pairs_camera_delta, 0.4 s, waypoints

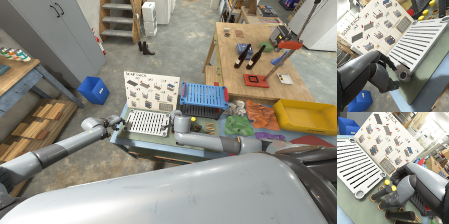R 34 63 736, 0 52 86, -12 -85 51, 46, tips 17 16 123, 26 78 125, 6 78 125, -13 40 66. L -340 100 815, -1 51 86, -48 75 -45, 19, tips 16 -22 123, 26 -71 125, 6 -44 75, -13 -40 66. Base. Head -10 59. Camera 856, 0 -52 -86

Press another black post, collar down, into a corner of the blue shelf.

R: position x=-1 y=+15 z=+21 rotation rx=-0.1 ry=-0.2 rz=+0.0 grip=-15 thumb thumb_x=+0 thumb_y=+7 thumb_z=+0 index index_x=+0 index_y=-9 index_z=+0 middle middle_x=+0 middle_y=-9 middle_z=+0 ring ring_x=+0 ring_y=+0 ring_z=+0 | L: position x=+0 y=+0 z=+0 grip=+1 thumb thumb_x=+0 thumb_y=+0 thumb_z=+0 index index_x=+0 index_y=-1 index_z=+0 middle middle_x=+0 middle_y=+0 middle_z=+0 ring ring_x=+0 ring_y=+0 ring_z=+0 | base forward=+0 left=+0 turn_left=+0.0 | head pan=+0.2 tilt=-0.1
